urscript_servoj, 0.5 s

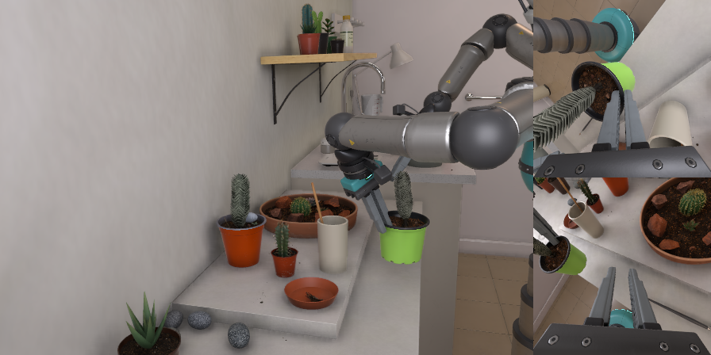R joints 126 12 -136 116 -5 3 -29, 351 127 154, 9 69 -72, 77 -50 -38, 20. L joints 99 105 -103 114 112 -89 -5, 222 350 112, -10 -43 -90, 21 87 -44, 6. Torso joints 255. Camera -331 1132 452, 74 -63 -24, -66 -75 -4
servoj([2.1946, 0.2106, -2.3806, 2.0245, -0.0952, 0.0526, -0.5111]) # right
rq_move(192) # right
servoj([1.7328, 1.8244, -1.8035, 1.9948, 1.9617, -1.5464, -0.0812]) # left
rq_move(236) # left
set_torso([0.255])

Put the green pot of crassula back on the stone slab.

servoj([2.1892, 0.2098, -2.3821, 2.0254, -0.0972, 0.0463, -0.5132]) # right
servoj([1.7286, 2.0946, -1.7556, 1.8731, 1.9441, -1.5923, -0.1098]) # left
rq_move(238) # left
set_torso([0.257])
